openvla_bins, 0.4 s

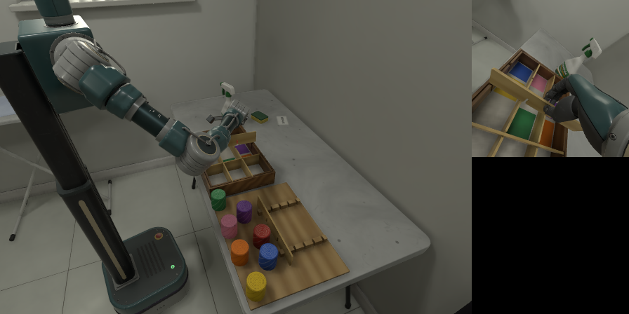R -39 -92 1159, -1 73 68, -28 -66 70, 1, tips 15 38 124, 24 54 125, 6 54 125, -10 42 56, -22 42 51. Base. Camera 815, 0 -78 -63

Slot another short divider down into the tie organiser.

122 131 145 128 119 121 0 128 128 128 128 128 128 128 128 128 128 128 128 128 128 128 128 128 128
